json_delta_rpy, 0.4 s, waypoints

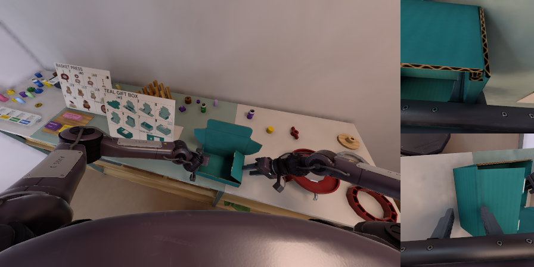R 355 -233 74, 19 58 -79, 24 76 61, 46. L 460 -8 24, 54 -18 -82, 31 95 -1, 9. Base. Head 0 54. Camera 126 -3 700, 58 0 -81, 0 -100 0

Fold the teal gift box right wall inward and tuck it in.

{"right": {"position": {"x": 5.8, "y": 18.7, "z": 1.7}, "rotation": {"roll": 0.4, "pitch": -0.2, "yaw": 0.2}, "grip": 0.43}, "left": {"position": {"x": -1.9, "y": -1.7, "z": -4.5}, "rotation": {"roll": 0.5, "pitch": 0.0, "yaw": 0.1}, "grip": 0.00}, "head": {"pan": -0.1, "tilt": -0.1}}
